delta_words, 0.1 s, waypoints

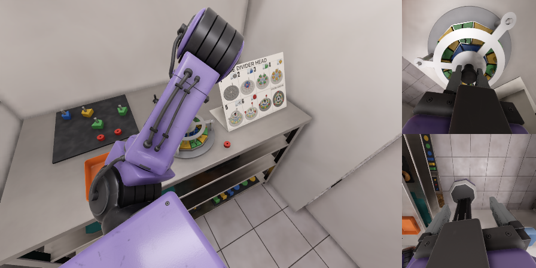R 371 244 -5, 0 100 0, 62 0 -79, 94. L -69 520 549, 0 100 0, 34 1 94, 35. Base. Head 52 48. Camera 628, 0 74 67, 100 0 0

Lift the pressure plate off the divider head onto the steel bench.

R near 1 tipaway 0 L up 25 tipaway 0 close 10 B500500500 E495499
